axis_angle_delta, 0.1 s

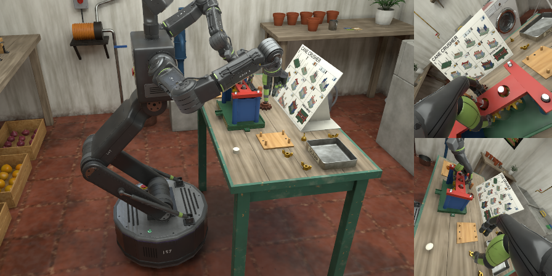R 396 -441 1059, -2 0 -100, 61 80 -1, 44, tips 15 17 124, 24 77 125, 6 76 125, -10 40 66, -21 39 60. L 400 -89 967, -1 1 -100, -100 4 1, 46, tips 15 -16 124, 23 -77 125, 6 -78 125, -10 -43 56, -22 -42 51. Base. Camera -100 -1620 1615, 19 84 -50, 98 -22 0

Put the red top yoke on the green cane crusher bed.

right position: 0.0 0.0 0.0; gripper: 4.5; thumb: 0.0 0.0 0.0; index: 0.0 0.0 0.0; middle: 0.0 0.0 0.0; ring: 0.0 -0.1 0.0; little: 0.1 0.0 0.0
left position: -0.1 0.0 0.0; rotation: 0.43 0.89 -0.14 0.1; gripper: 4.7; thumb: 0.0 0.2 0.0; index: 0.0 -0.2 0.0; middle: 0.0 -0.2 0.0; ring: 0.0 0.0 0.0; little: 0.0 0.0 0.0
base: 0.0 0.0 0.0
